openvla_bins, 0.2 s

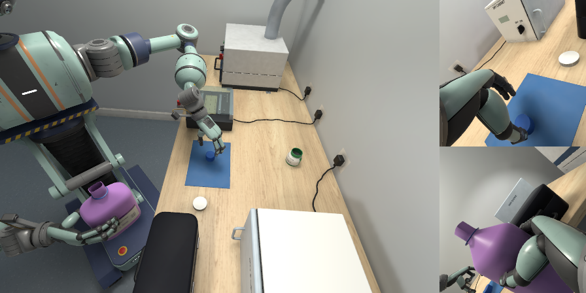R -334 185 576, 65 -54 54, 76 52 -40, 69, tips 14 8 124, 21 92 126, 3 93 125, -13 93 122. L -42 6 811, -6 67 74, -82 -45 34, 66, tips 15 -6 124, 24 -87 126, 6 -87 125, -10 -41 66. Camera 697, 5 -67 -74

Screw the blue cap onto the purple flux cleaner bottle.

128 128 128 128 128 128 145 128 128 128 128 128 128 128 128 128 128 128 128 128 129 134 128 128 128 176 128 128 128 128 128 128 128 128 128 128 128 128
